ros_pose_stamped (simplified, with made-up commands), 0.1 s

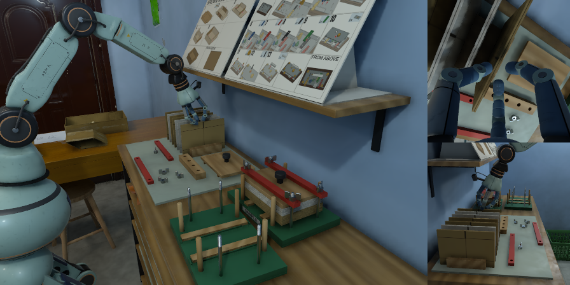R 598 -128 164, 36 -13 -92, -34 -94 0, 24, tips 0 -19 146, 17 10 147, -18 10 147. Base. Camera -191 -1073 513, 64 69 -35, 72 -69 -4
pose: {position: {x: 0.5977, y: -0.1285, z: 0.1640}, orientation: {x: 0.966, y: -0.169, z: 0.192, w: 0.035}}
gripper: {position: 0.0236}
thumb: {thumb_x: 0.0000, thumb_y: -0.0195, thumb_z: 0.1465}
index: {index_x: 0.0173, index_y: 0.0099, index_z: 0.1470}
middle: {middle_x: -0.0175, middle_y: 0.0097, middle_z: 0.1467}
base: {forward: 0.0000, left: 0.0000, turn_left: 0.000}

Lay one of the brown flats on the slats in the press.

pose: {position: {x: 0.6036, y: -0.1302, z: 0.1475}, orientation: {x: 0.967, y: -0.167, z: 0.190, w: 0.037}}
gripper: {position: 0.0237}
thumb: {thumb_x: 0.0000, thumb_y: -0.0200, thumb_z: 0.1465}
index: {index_x: 0.0176, index_y: 0.0097, index_z: 0.1471}
middle: {middle_x: -0.0177, middle_y: 0.0097, middle_z: 0.1466}
base: {forward: 0.0000, left: -0.0002, turn_left: 0.000}
